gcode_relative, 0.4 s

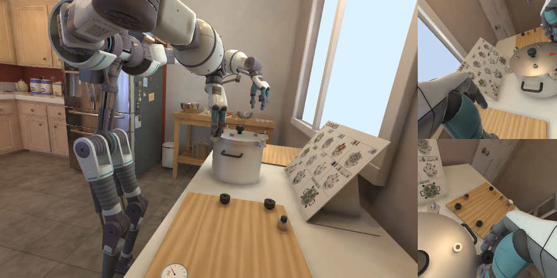R 531 -145 1069, -5 16 -99, 23 -96 -17, 24, tips 21 35 153, 34 79 154, 9 80 154. L 691 253 1150, -1 0 -100, -62 78 0, 37, tips 21 -19 154, 21 -97 155, 9 -55 93. Base. Camera 646 -895 1213, -18 96 -24, 98 20 8

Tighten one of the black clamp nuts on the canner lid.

T1 G91 G1 X-0.4 Y0.2 Z0.0 A0.0 B-0.3 C3.4 S24.8
T1 M100 (thumb) -1.0 -12.1 2.9
T1 M100 (index) 2.4 5.2 1.8
T1 M100 (middle) 0.0 4.9 2.0
T2 G91 G1 X0.0 Y0.0 Z0.0 A0.0 B0.0 C0.0 S36.3
